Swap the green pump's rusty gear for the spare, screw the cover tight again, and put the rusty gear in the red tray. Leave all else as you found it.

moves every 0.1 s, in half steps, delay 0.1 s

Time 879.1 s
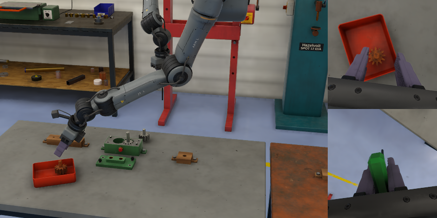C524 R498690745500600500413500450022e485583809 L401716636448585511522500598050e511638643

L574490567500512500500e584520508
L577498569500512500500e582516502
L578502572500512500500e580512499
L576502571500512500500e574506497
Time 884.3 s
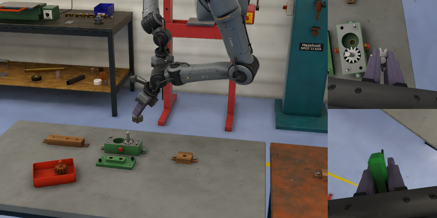C524 R498690745500600500413500450022e485583809 L467706696453585524546500589013e572637645

L422500440500466500500e449516504
L434512447500470500500e452512506
L453534462500478500500e460508504
L475550480500488500500e470508496
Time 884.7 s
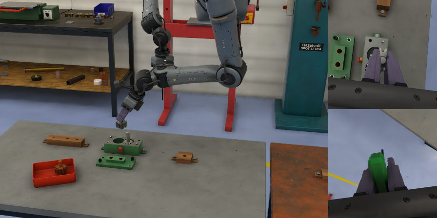C524 R498690745500600500413500450022e485583809 L452708683449585512523500597013e562641646

L491552492e480506495
L499548497e487502499
L502538501e490500501
L502522501
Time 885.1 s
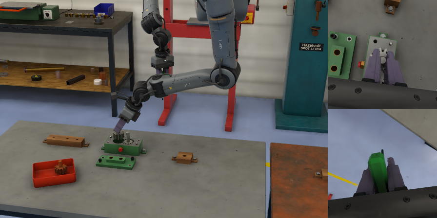C524 R498690745500600500413500450022e485583809 L449720682449585511520500598013e556642646

L500508500
hold
hold
hold
L500500500
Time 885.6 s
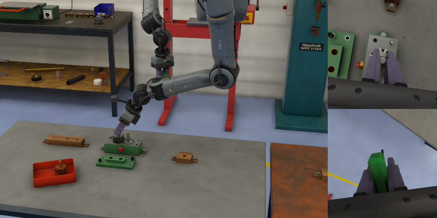C524 R498690745500600500413500450022e485583809 L449722682449585511520500598013e555642646

L500502500
L500506500499500502500
L500508500
L500508500
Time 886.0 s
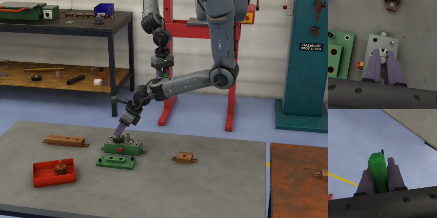C524 R498690745500600500413500450022e485583809 L449723682448585510520500598013e555642646

L500506500
L500508500
L500508500
L501508498
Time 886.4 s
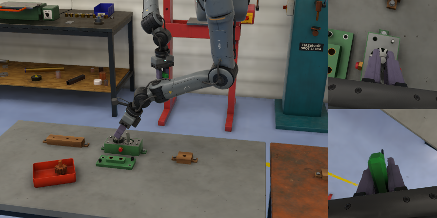C524 R498690745500600500413500450022e485583809 L449726682448585510520500598013e554642647

L501508498
L500508500
L500508500
L500506500
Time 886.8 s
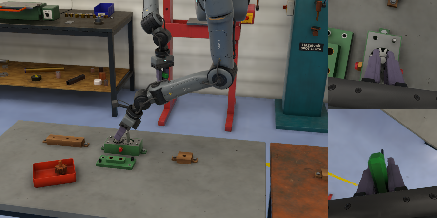C524 R498690745500600500413500450022e485583809 L449728682448585511520500598013e553642647

L500504500
L500502500
hold
hold
L500498500
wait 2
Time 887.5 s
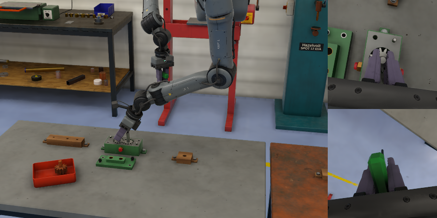C524 R498690745500600500413500450022e485583809 L449729682448585510520500598013e553642647

hold
L500498500
hold
hold
hold
L500500500500500500539
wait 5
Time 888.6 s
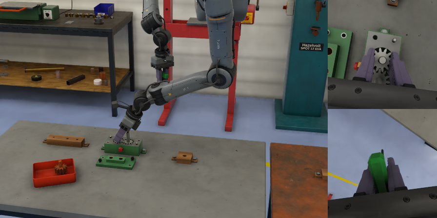C524 R498690745500600500413500450022e485583809 L449729682448585510520500598038e553642647

hold
hold
L500498500
L500486500
L500470500
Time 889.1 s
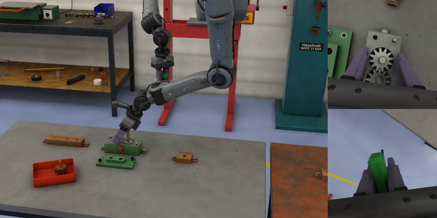C524 R498690745500600500413500450022e485583809 L449728682448585510520500598052e553642647

L500452500
L500440496e520498493
L499438483501500503500e525496494
L498448464e530494492
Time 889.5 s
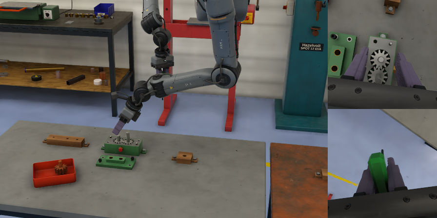C524 R498690745500600500413500450022e485583809 L449717681448585511520500598052e557642647

L498468441503500507500e535494493
L495490418503498511500e535494488
L496502409502498513500e528494491
L495512418503500511500e520496491
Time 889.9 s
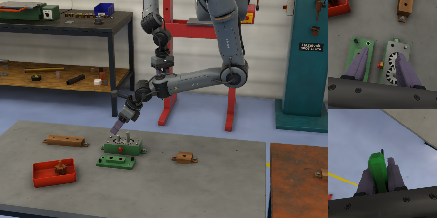C524 R498690745500600500413500450022e485583809 L449711666443581511520500598052e564640645

L497534438502500508500e504500486
L498550457500500507500e491502499
L499546478e485502517
L500534496
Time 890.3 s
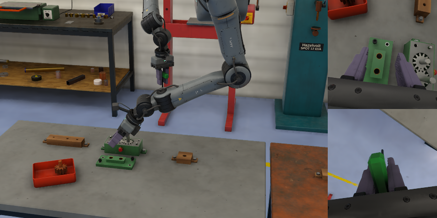C524 R498690745500600500413500450022e485583809 L448719654438578512520500598052e566640643

L500518500
hold
L500500500
hold
L500504500
L500514500
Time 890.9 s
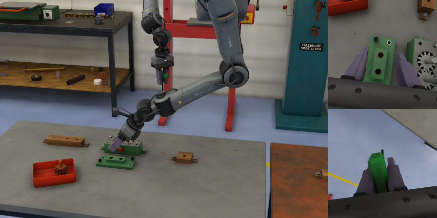C524 R498690745500600500413500450022e485583809 L448722653438577512520500598052e564640645

L500524500
L499536502
L499544502
L500542500
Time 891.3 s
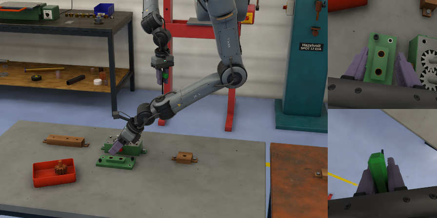C524 R498690745500600500413500450022e485583809 L448728654438577512520500598052e561641645

L499534497
L501528498
L500520500
hold
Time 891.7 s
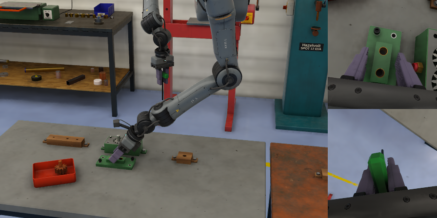C524 R498690745500600500413500450022e485583809 L448736653438577512520500598052e557642644

hold
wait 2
L500500500500500500460
L500500500500500500460
L500500500500500500460
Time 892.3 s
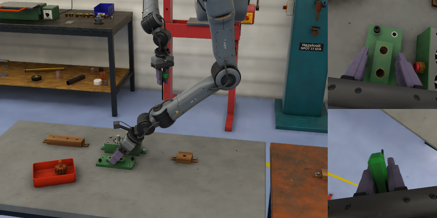C524 R498690745500600500413500450022e485583809 L448737654438577512520500598052e556642644

L500500500500500500460
L500500500500500500466
hold
L500498500
L500488500
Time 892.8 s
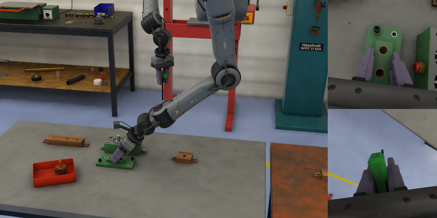C524 R498690745500600500413500450022e485583809 L448737654438578512520500598032e556642644

L500474500e515498498
L496448500500500500500e526494499
L496428500e535490504
L497412501e537488508
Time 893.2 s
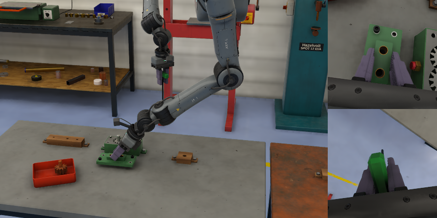C524 R498690745500600500413500450022e485583809 L449732653439578512520500598032e559642644

L499408502e537490496
L498410508e533492496
L500418519e528492500
L506440548e519494500
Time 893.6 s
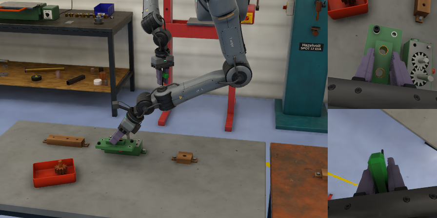C524 R498690745500600500413500450022e485583809 L449714654439579512520500598032e567639644

L511464572e512494503
L516482586e506496506
L516494586501500503500e496500502
L514508574e489504498
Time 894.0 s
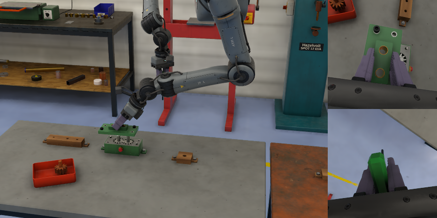C524 R498690745500600500413500450022e485583809 L451705668439578512520500598032e570638645

L512520558e486504503
L507526532e487504506
L503524511e491502504
L501512498e496502500
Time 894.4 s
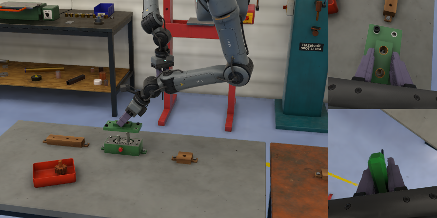C524 R498690745500600500413500450022e485583809 L454710681438578512519500598032e568639645

hold
hold
hold
hold
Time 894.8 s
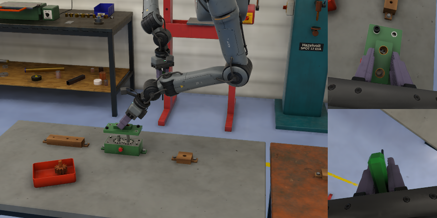C524 R498690745500600500413500450022e485583809 L454712681438578512520500598032e567639645

L500496500
L499498502
L500502500
L500504500
L500506500
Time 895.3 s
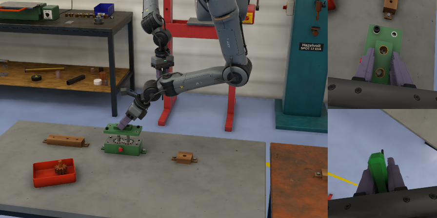C524 R498690745500600500413500450022e485583809 L454713681438578512520500598032e567639645

L500506500
L498504499
L500506500
L500506500
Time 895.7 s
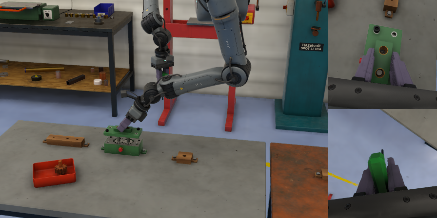C524 R498690745500600500413500450022e485583809 L454716681438578512520500598032e566640645

L500506500
L500504500
L500504500
L500506500
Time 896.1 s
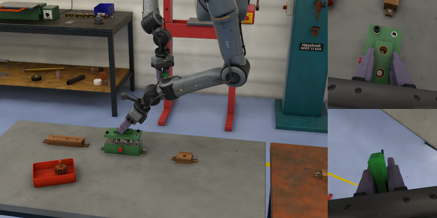C524 R498690745500600500413500450022e485583809 L454718681438578512520500598032e565640646

L500506500
L500504500
L501506498
L500506500
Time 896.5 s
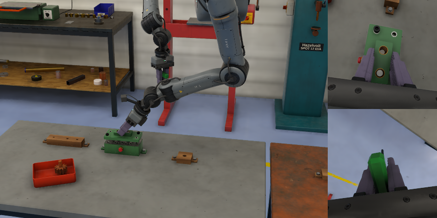C524 R498690745500600500413500450022e485583809 L454721681438578512520500598032e564640646

L500504500
L500504500
L500506500
L500506500
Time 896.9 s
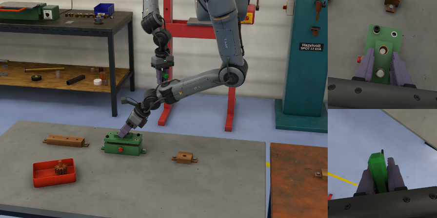C524 R498690745500600500413500450022e485583809 L454723681438578512520500598032e563640646

L500504500
L501506498
L500504500
L500500500
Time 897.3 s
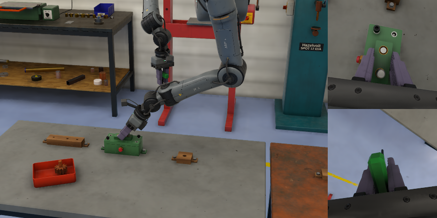C524 R498690745500600500413500450022e485583809 L454725681438578512520500598032e562640646

hold
hold
L500494500
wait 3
L497500501500500500520
hold
L500500500
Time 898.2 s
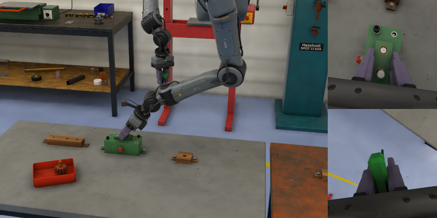C524 R498690745500600500413500450022e485583809 L454725681438578512520500598032e562640646

L500500500500500500500
hold
hold
L503502499
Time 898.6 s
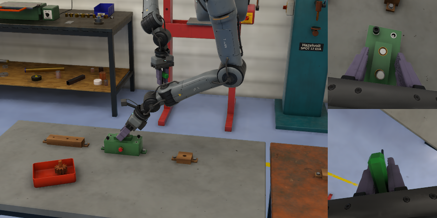C524 R498690745500600500413500450022e485583809 L453725681438577512520500598052e562640646

L501492498
L501482498
L501464498
L500448500
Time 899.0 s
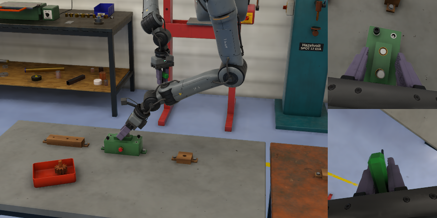C524 R498690745500600500413500450022e485583809 L454723681438577512520500598052e563640646

L499440502e517496491
L500440500e513500482
L500440500e513498489
L501442503e513496498
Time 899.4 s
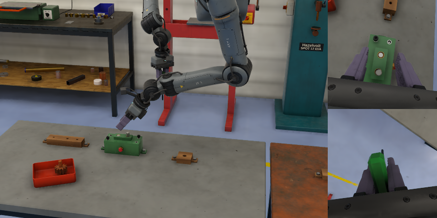C524 R498690745500600500413500450022e485583809 L454711681438577512520500598052e567639645

L499452502
L498468499
L500484500
hold
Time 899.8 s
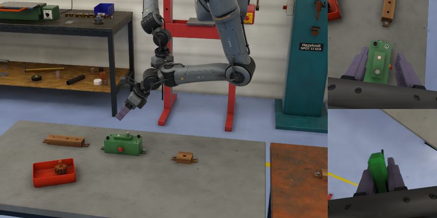C524 R498690745500600500413500450022e485583809 L454700681438578512520500598052e570638645

hold
L500500500
hold
Le493506484
Le489508472
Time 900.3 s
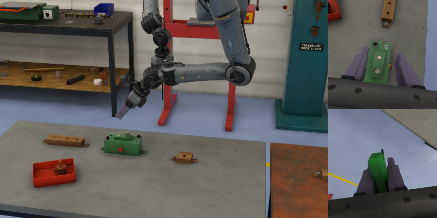C524 R498690745500600500413500450022e485583809 L454699681438577512520500598052e570638645

hold
hold
hold
hold
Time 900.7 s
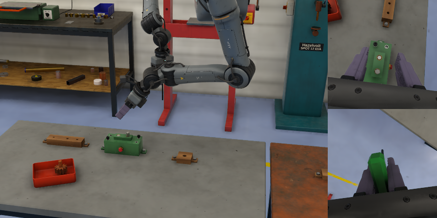C524 R498690745500600500413500450022e485583809 L454699681438577512520500598052e568639641

hold
B500501504
B502503514
B503505528
B504508540
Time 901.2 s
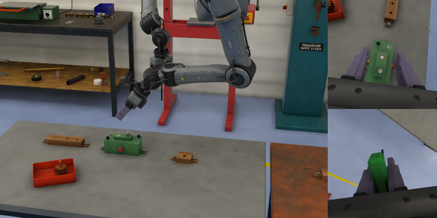C524 R496690743500600500415500447022e482583808 L454700677438578510517500599052e569639641

B505511550
B506512559
B507513567
B507515571
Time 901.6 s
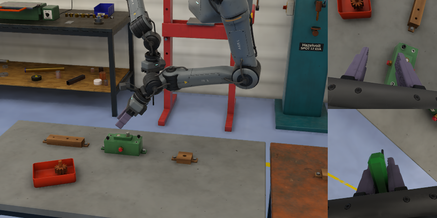C524 R486690728500600500425500434022e464583791 L455699656437577500500500600052e574639640

B507515573
B507515573
B507514571
B506514566
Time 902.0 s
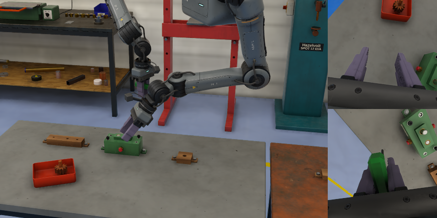C524 R476690705500600500442500419022e440583762 L462699628438578486478500598052e582639639

B506512558
B505510549
B504508539
B503505527
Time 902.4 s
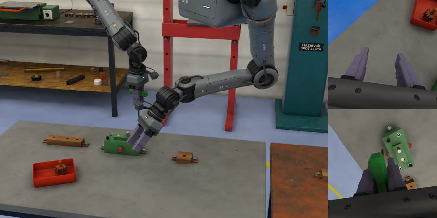C524 R473690686500600500456500410022e427583735 L472699609442577476461500592052e589639640

B501503514
hold
hold
hold
